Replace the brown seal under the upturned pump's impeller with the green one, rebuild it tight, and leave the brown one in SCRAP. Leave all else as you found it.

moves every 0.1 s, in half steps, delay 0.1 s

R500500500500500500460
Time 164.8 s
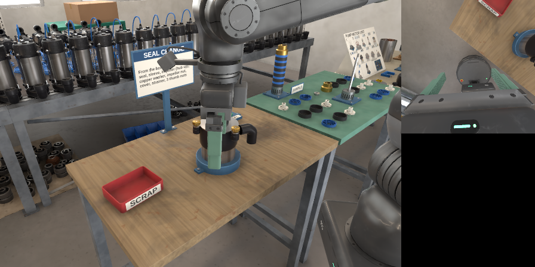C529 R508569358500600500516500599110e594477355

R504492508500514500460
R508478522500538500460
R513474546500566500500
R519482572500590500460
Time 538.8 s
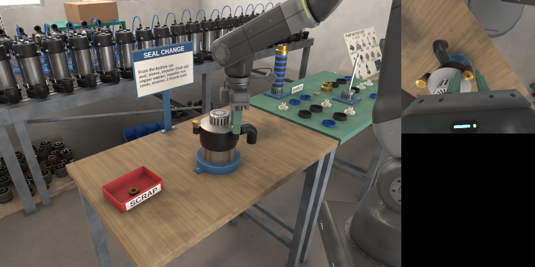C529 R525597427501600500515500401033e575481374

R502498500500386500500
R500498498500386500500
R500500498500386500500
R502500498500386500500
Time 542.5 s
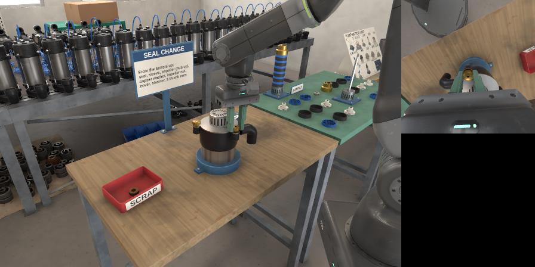C529 R525596427500600500403500475022e576481374

R500500498500614500500
R500500498500614500500
R500500498500614500500
R500500498500614500500
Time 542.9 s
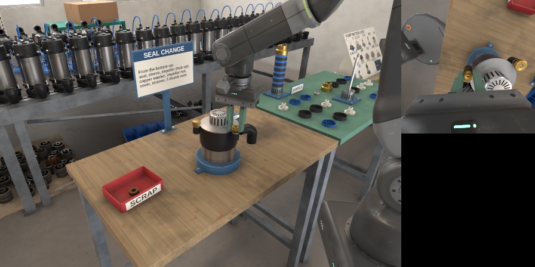C529 R525597427500600500417500555022e576481374

R500500498500614500500
R500500498500616500500
R500500498500616500500
R500500498500614500500
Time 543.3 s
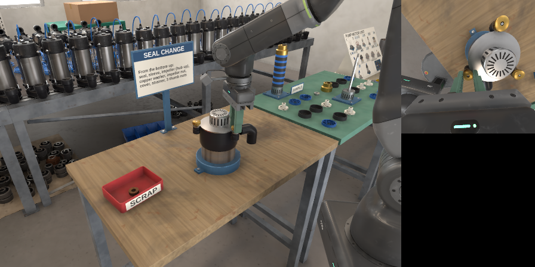C529 R525597427500600500486500599022e576481374

R502500498500614500500
R502500498500614500500
R502500498500614500500
R500500498500614500500
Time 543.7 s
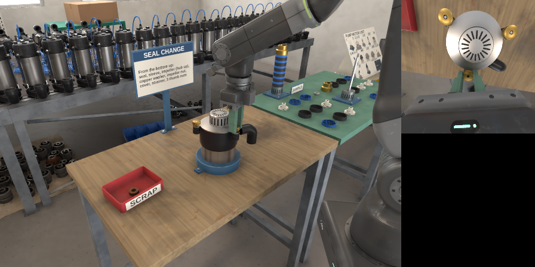C529 R525597427500600500565500576022e576481374

R500500496500614500500
R500500496500614500500
R500500496500614500500
R500500496500614500500
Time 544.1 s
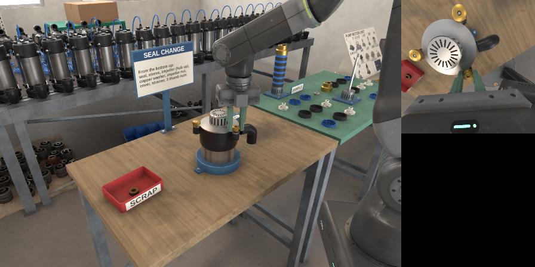C529 R525597427500600500600500502022e576481374

R500500496500616500500
R500500496500616500500
R500500496500614500500
R500500496500614500500
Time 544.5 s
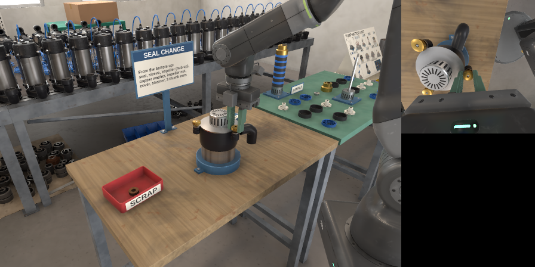C529 R525597427500600500567500426022e576481374

R500500498500614500500
R500500498500606500500
R500500498500568500500
hold
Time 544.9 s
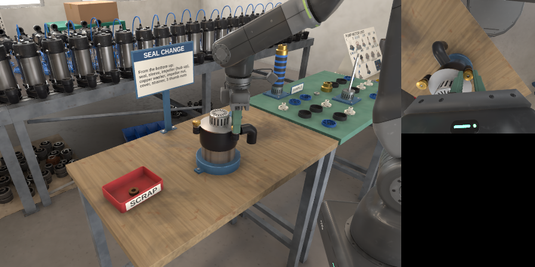C529 R525597427500600500492500400022e576481374

R500500498500504500500
hold
R500500498500500500511
hold
hold
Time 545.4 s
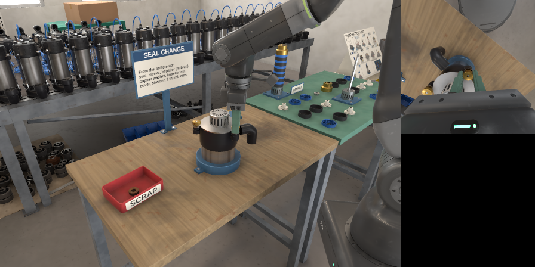C529 R525597427500600500481500402022e576481374

hold
R500500498500492500500
R500498498500454500500
R500498498500410500500
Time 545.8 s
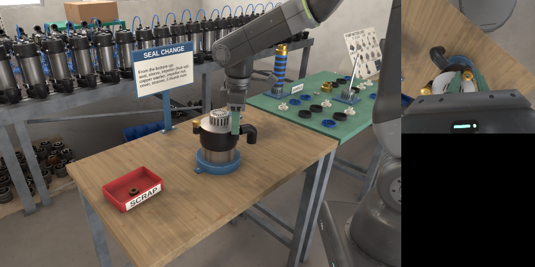C529 R525597426500600500487500401033e576481374

R502498498500390500500
R502500498500386500500
R502500500500386500500
R500500500500386500500
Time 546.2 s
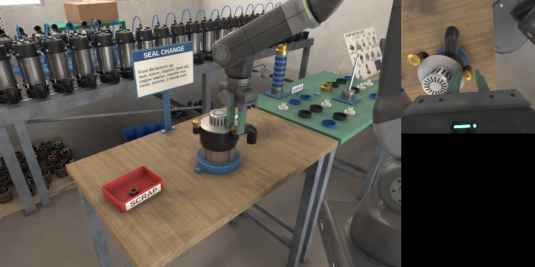C529 R525597426500600500562500422033e576481374

R500498500500386500500
R500498498500386500500
R502498498500386500500
R502500498500386500500
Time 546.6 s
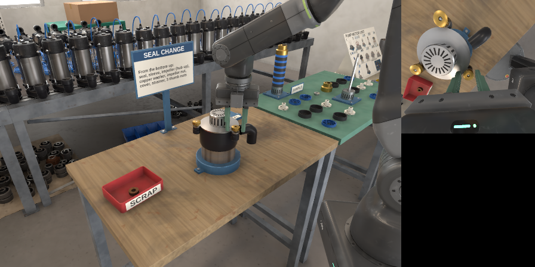C529 R525597426500600500600500494033e576481374

R502500498500386500500
R500500498500386500500
R500498500500386500500
R500498500500386500500
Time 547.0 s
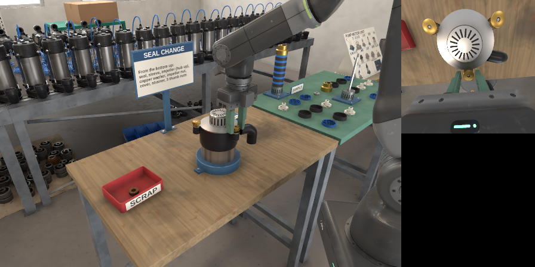C529 R525597426500600500570500571033e576481374

R502498498500386500500
R502500498500386500500
R502500498500386500500
R500498500500386500500
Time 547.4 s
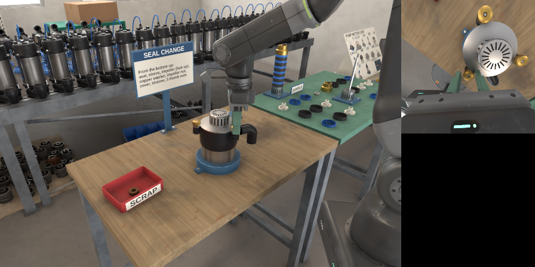C529 R525597426500600500494500600033e576481374

R500498500502386500500
R502500500502384500500
R502500498500384500500
R500498498500386500500
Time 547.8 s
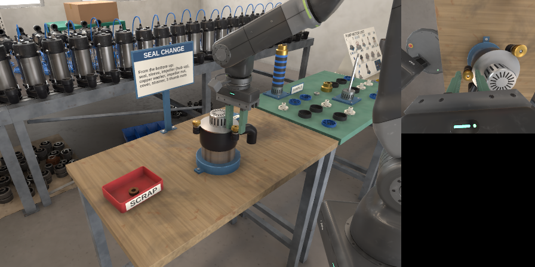C529 R525597426500600500421500561033e576481374

R500498498500386500500
R502498498500386500500
R502500500500386500500
R500500500500394500500
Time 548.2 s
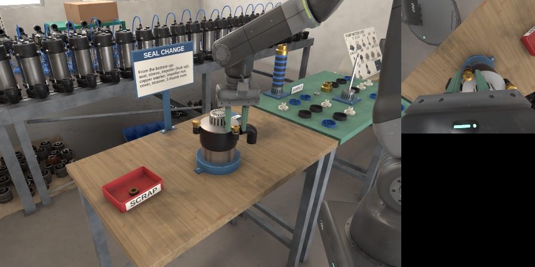C529 R525597426500600500402500481033e576481374

R500500498500434500500
R500498498500476500500
hold
hold
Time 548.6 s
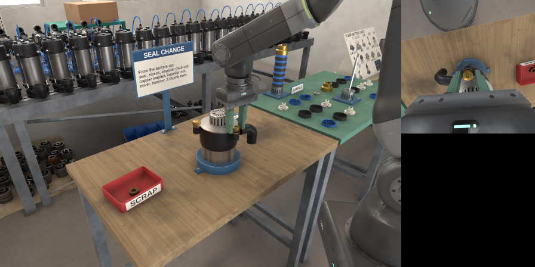C529 R525597426500600500417500444033e575481374

R502500498500500502467
hold
R502498498500500500500
hold
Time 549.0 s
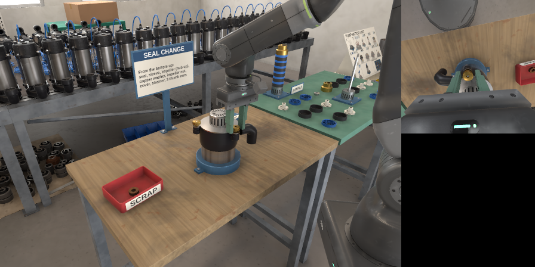C529 R525597426500600500417500444033e576481374

hold
hold
R500500500500508500500
R500500500500546500500
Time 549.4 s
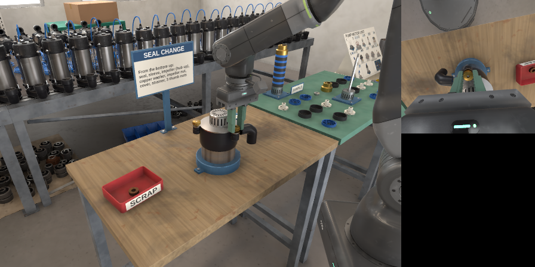C529 R525597426500600500417500445022e576481374

R500500500500590500500
R500500500500610500500
R500500500500614500500
R500500500500614500500
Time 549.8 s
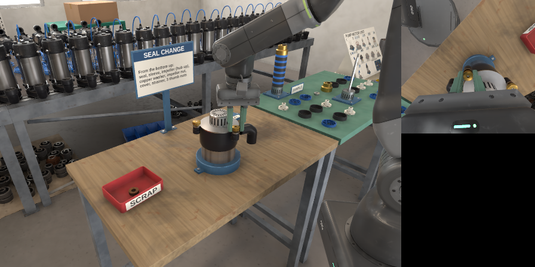C529 R525597426500600500400500505022e576481374

R500500500500614500500
R502500500500614500500
R502500498500614500500
R502500498500614500500
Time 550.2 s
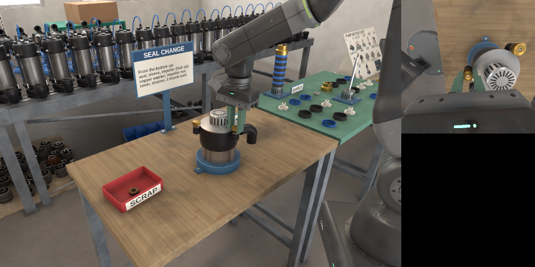C529 R525597426500600500438500578022e576481374

R502500498500614500500
R502500498500616500500
R502500498500616500500
R502500498500614500500
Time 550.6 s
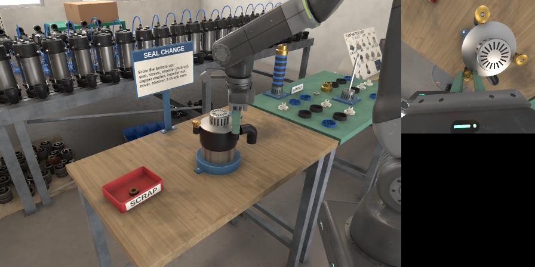C529 R525597427500600500518500598022e576481374

R502500498500614500500
R502500496500614500500
R502500496500614500500
R502500496500614500500
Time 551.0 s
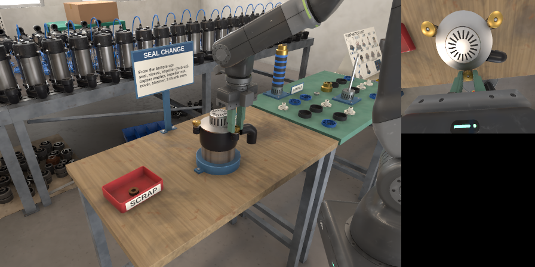C529 R525597427500600500585500552022e576481374

R502500496500614500500
R502500496500614500500
R500500496500614500500
R500500496500616500500
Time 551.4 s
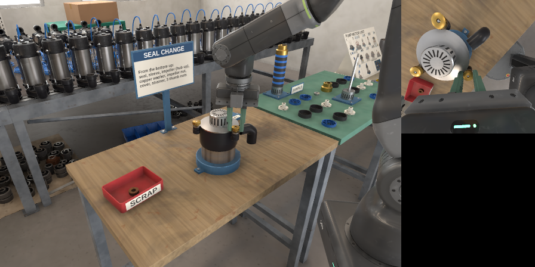C529 R525597427500600500596500471022e576481374

R500500496500616502500
R500500496500614502500
R500500496500614500500
R500500496500614500500
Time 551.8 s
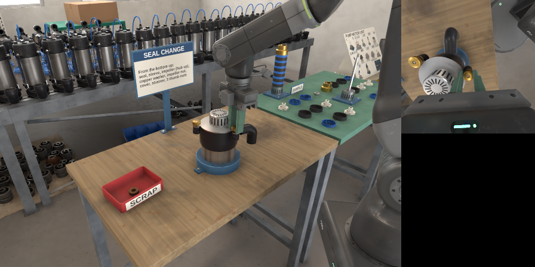C529 R525597427500600500541500409022e576481374

R498500496500606500500
R498500498500568500500
hold
hold
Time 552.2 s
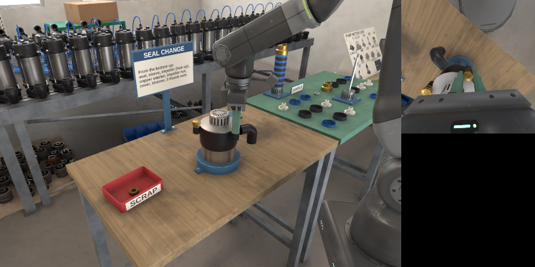C529 R525597427500600500481500402022e576481374

hold
R498500498500500500511
hold
hold
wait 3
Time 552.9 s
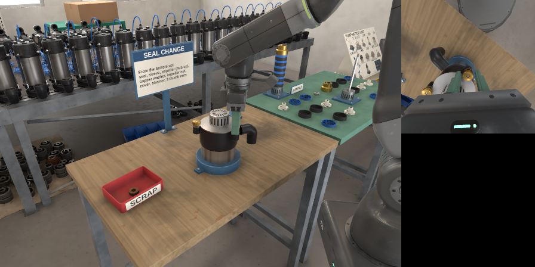C529 R525597426500600500481500402033e575481374

R502498498500474500500
R502498498500430500500
R502498498500398502500
R500500500500386502500
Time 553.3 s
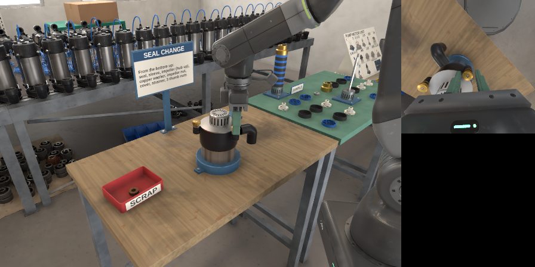C529 R525597426500600500504500400033e575481374

R500500500500386500500
R500500498500386500500
R502498498500386500500
R502498498500386500500
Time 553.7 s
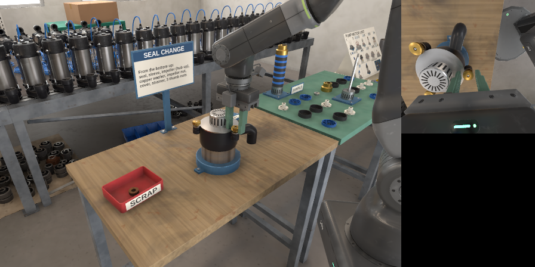C529 R525597426500600500577500436033e575481374

R502498500500386500500
R500500500500386500500
R500500498500386500500
R500500498500386500500
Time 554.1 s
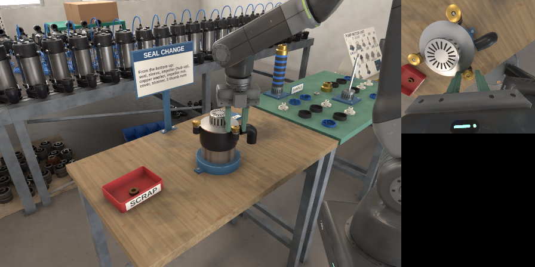C529 R525597427500600500599500515033e575481374

R502498498500386500500
R502498500500386500500
R502498500500386500500
R500500498500386500500
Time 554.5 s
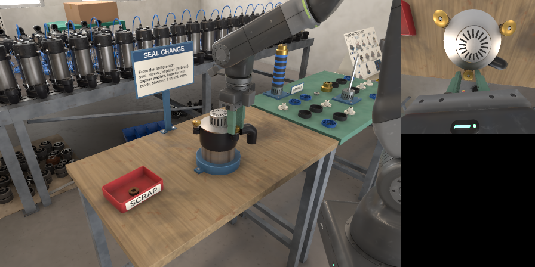C529 R525597426500600500554500584033e575481374

R500500498500384500500
R502500498500384500500
R502498500500386502500
R500498498500386502500
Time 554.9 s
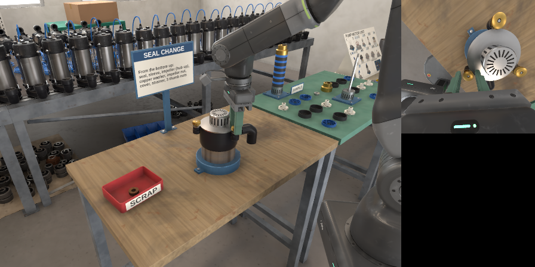C529 R525597426500600500472500596033e575481374

R500498498500386500500
R502500498502386500500
R502500500502386500500
R500498498500386500500
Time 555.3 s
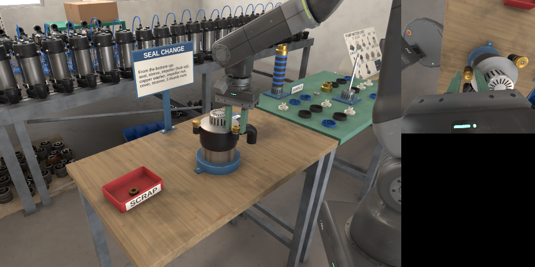C529 R525597426500600500410500543033e576481374

R500498498500386500500
R502500500500386500500
R502500500500412500500
R500498498500456500500
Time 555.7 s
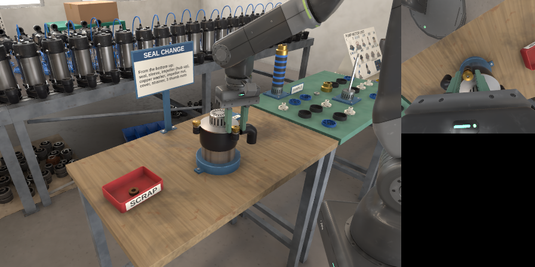C529 R525597426500600500408500461033e576481374

R500498498
hold
hold
R502500498500500500467
hold
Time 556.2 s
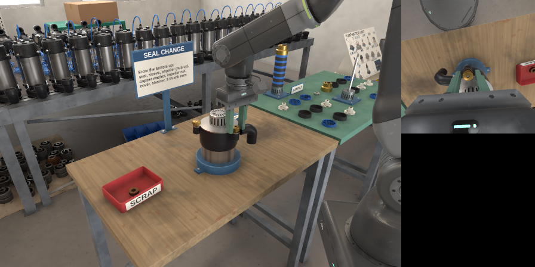C529 R525597426500600500417500444033e576481374

hold
hold
hold
hold
R500498498500526500500
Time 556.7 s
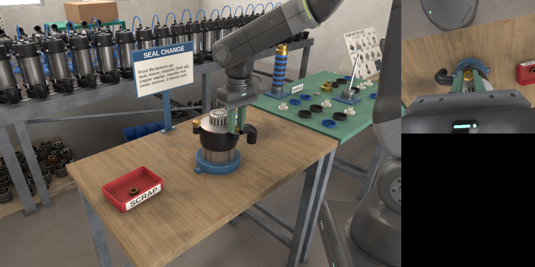C529 R525597426500600500417500444022e576481374

R500498498500570500500
R500498498500602500500
R500498500500612500500
R500498500500614500500
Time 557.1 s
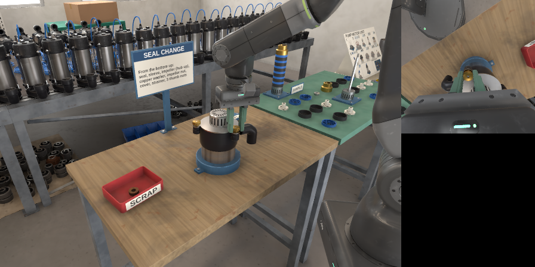C529 R525597426500600500401500485022e575481374

R500498500500614500500
R500498500500614500500
R502498500500616500500
R502498498500616500500
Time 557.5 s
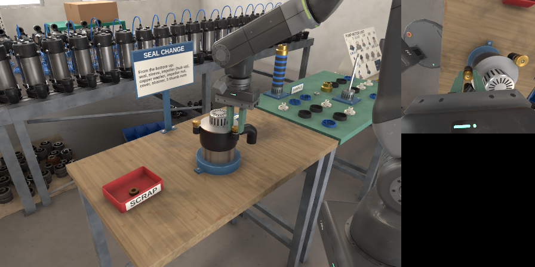C529 R525597426500600500423500563022e575481374

R502498498500614500500
R502498498500614500500
R502498498500614500500
R502498498500614500500
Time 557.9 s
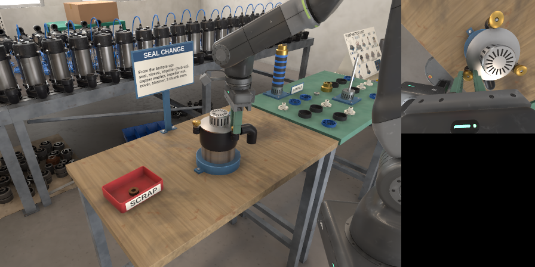C529 R525597427500600500497500600022e575481374

R502498498500614500500
R502498498500614500500
R502498496500614500500
R502498496500614500500
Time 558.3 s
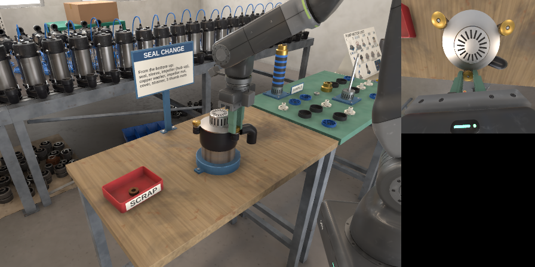C529 R525597427500600500572500569022e575481374

R502498496500614500500
R502498496500616500500
R502498496500616500500
R500498496500614500500
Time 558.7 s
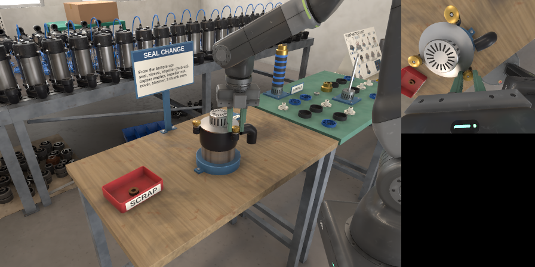C529 R525597427500600500600500491022e576481374

R500498496500614500500
R500498496500614500500
R500498496500614500500
R500498496500614500500
